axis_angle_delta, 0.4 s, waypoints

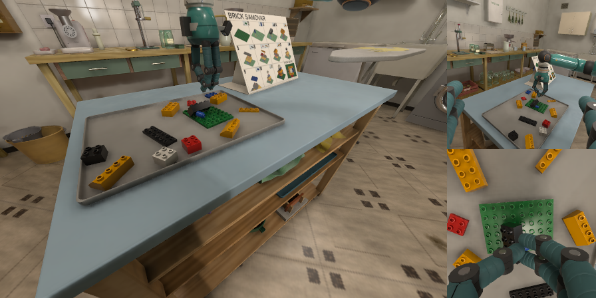R 485 -327 874, -3 1 -100, -100 9 3, 0, tips 0 -5 143, 12 5 146, -12 4 147. L 377 175 1136, 46 -89 -7, -89 -46 4, 126, tips 0 75 145, 12 -74 147, -12 -74 147. Base. Head -46 38. Camera 163 -62 981, 55 -57 -61, -72 -70 0

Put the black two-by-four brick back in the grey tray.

right position: 0.4 0.2 -0.2; rotation: -0.18 0.17 -0.97 10.3; gripper: 7.1; thumb: 0.0 -4.1 0.2; index: 0.0 3.9 0.1; middle: 0.0 3.8 0.1
left position: 0.0 0.0 0.0
